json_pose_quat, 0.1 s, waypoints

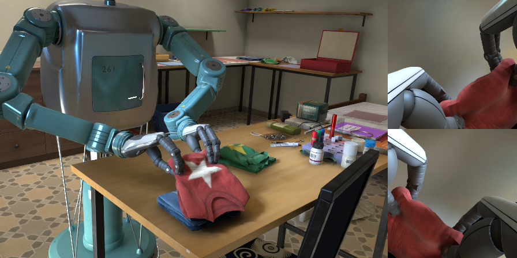R 664 -151 113, 75 27 -61, 60 12 79, 1, tips 13 40 123, 17 57 125, 4 55 124. L 665 -53 114, 76 -23 -61, -61 8 -79, 2, tips 14 -39 123, 16 -58 125, 3 -56 124. Base. Camera 1267 -648 440, -71 64 -28, 66 75 4
{"right": {"position": [0.664, -0.151, 0.113], "rotation": [0.238, 0.550, 0.709, 0.373], "gripper": 0.001, "thumb": [0.013, 0.040, 0.123], "index": [0.017, 0.057, 0.125], "middle": [0.004, 0.055, 0.124]}, "left": {"position": [0.665, -0.053, 0.114], "rotation": [0.246, -0.571, 0.693, -0.366], "gripper": 0.002, "thumb": [0.014, -0.039, 0.123], "index": [0.016, -0.058, 0.125], "middle": [0.003, -0.056, 0.124]}, "base": [0.000, 0.000, 0.000]}

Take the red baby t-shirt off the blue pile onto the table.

{"right": {"position": [0.647, -0.151, 0.093], "rotation": [0.234, 0.556, 0.708, 0.366], "gripper": 0.000, "thumb": [0.019, 0.067, 0.110], "index": [0.020, 0.037, 0.116], "middle": [0.004, 0.047, 0.120]}, "left": {"position": [0.649, -0.053, 0.093], "rotation": [0.241, -0.571, 0.697, -0.361], "gripper": 0.000, "thumb": [0.018, -0.066, 0.111], "index": [0.020, -0.038, 0.116], "middle": [0.004, -0.048, 0.120]}}
